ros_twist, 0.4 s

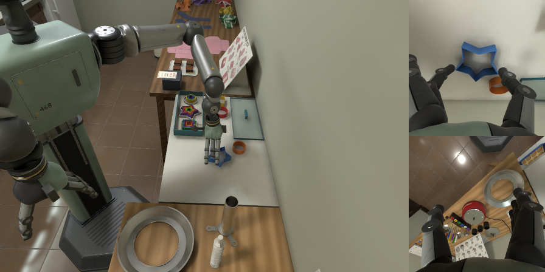R 439 -205 356, 0 0 -100, 0 100 0, 126, tips 0 -75 145, 23 74 147, 0 74 147, -23 74 147. L 465 419 63, 18 3 -98, -43 90 -5, 84, tips 0 52 146, 23 -102 129, 0 -50 147, -23 -102 129. Base. Camera 860 -241 896, -41 58 -70, 79 61 5

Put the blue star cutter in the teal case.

right_twist: {linear: {x: 0.000, y: 0.000, z: 0.000}, angular: {x: 0.00, y: 0.00, z: 0.00}}
right_gripper: {position: 0.126}
right_thumb: {thumb_x: 0.000, thumb_y: 0.000, thumb_z: 0.000}
right_index: {index_x: 0.000, index_y: 0.000, index_z: 0.000}
right_middle: {middle_x: 0.000, middle_y: 0.000, middle_z: 0.000}
right_ring: {ring_x: 0.000, ring_y: 0.000, ring_z: 0.000}
left_twist: {linear: {x: 0.002, y: 0.001, z: -0.054}, angular: {x: 0.04, y: -0.03, z: 0.00}}
left_gripper: {position: 0.075}
left_thumb: {thumb_x: 0.000, thumb_y: -0.013, thumb_z: 0.000}
left_index: {index_x: 0.000, index_y: 0.000, index_z: 0.000}
left_middle: {middle_x: 0.000, middle_y: 0.011, middle_z: 0.000}
left_ring: {ring_x: 0.000, ring_y: 0.000, ring_z: 0.000}
cmd_vel: {linear: {x: 0.000, y: 0.000}, angular: {z: 0.000}}
